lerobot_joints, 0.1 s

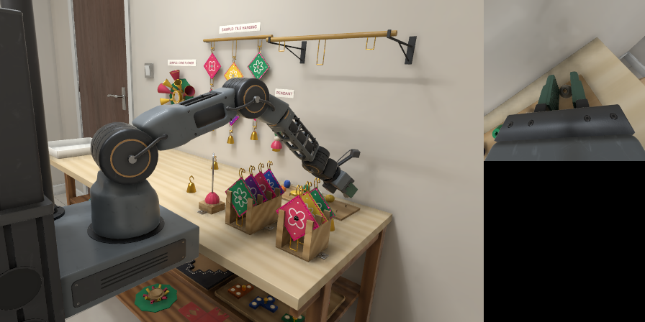R joints 13 62 68 77 -9 111, 757 -187 65, 73 -32 -61, -42 -91 -2, 23. Torso joints 448. Base. Camera -228 -604 410, 71 66 -25, 69 -72 5
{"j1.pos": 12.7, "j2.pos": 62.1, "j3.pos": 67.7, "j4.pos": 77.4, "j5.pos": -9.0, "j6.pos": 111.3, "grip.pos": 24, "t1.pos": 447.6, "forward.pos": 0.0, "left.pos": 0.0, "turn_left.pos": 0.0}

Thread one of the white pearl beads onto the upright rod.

{"j1.pos": 10.7, "j2.pos": 52.3, "j3.pos": 79.3, "j4.pos": 74.8, "j5.pos": -12.3, "j6.pos": 116.5, "grip.pos": 0, "t1.pos": 447.5, "forward.pos": 0.0, "left.pos": 0.0, "turn_left.pos": 0.0}
